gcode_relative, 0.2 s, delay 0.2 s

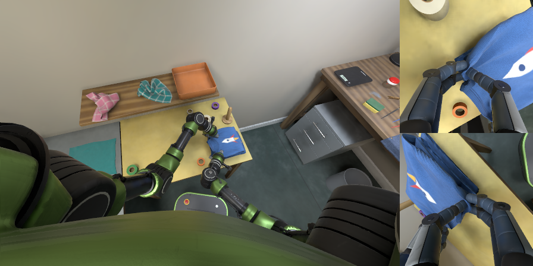R 394 -66 81, 46 -12 -88, -82 33 -47, 0, tips 0 -6 142, 12 8 145, -12 7 144. L 532 -7 81, 20 -11 -97, -26 -96 5, 0, tips 0 7 142, 12 -7 144, -12 -7 145. Base. Camera 96 8 956, 45 6 -89, 13 -99 0

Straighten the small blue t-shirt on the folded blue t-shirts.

T1 G91 G1 X-1.0 Y0.7 Z0.8 A0.0 B0.0 C0.0 S5.5
T1 M100 (thumb) 0.0 -13.4 4.5
T1 M100 (index) 0.0 12.2 3.0
T1 M100 (middle) 0.0 12.6 3.0
T2 G91 G1 X0.8 Y0.4 Z1.0 A0.0 B0.0 C0.0 S5.2
T2 M100 (thumb) 0.0 12.8 4.3
T2 M100 (index) 0.0 -10.8 3.2
T2 M100 (middle) 0.0 -12.3 2.4
